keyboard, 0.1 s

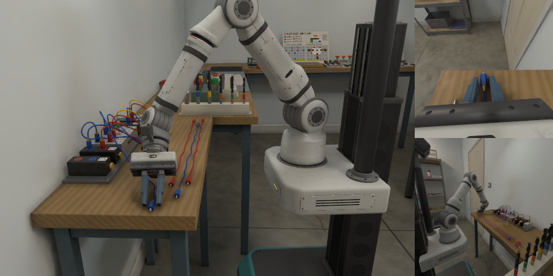R -140 395 692, 2 64 -77, -100 0 -3, 23. Base. Camera 411, -1 33 94, 100 2 0

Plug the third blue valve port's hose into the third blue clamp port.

-
